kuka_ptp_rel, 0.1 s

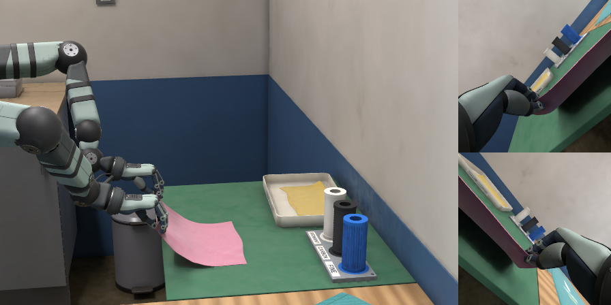R joints 89 24 47 100 2 69 -50, 583 -94 102, 50 0 -87, 87 1 50, 0, tips 12 33 105, 20 39 104, 3 40 107, -10 38 102. L joints 97 17 37 102 15 68 -26, 581 113 103, 50 1 -86, -86 -2 -50, 0, tips 12 -33 105, 17 -42 105, 2 -39 106, -11 -38 102. Torso joints 807. Base. Camera 564 -1656 780, 11 95 -30, 99 -12 -1

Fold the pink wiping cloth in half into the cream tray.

R: PTP_REL {A1 -2.22, A2 3.82, A3 9.73, A4 2.72, A5 9.93, A6 -0.31, A7 0.32}
L: PTP_REL {A1 0.69, A2 3.33, A3 5.79, A4 2.60, A5 7.23, A6 -1.00, A7 0.60}
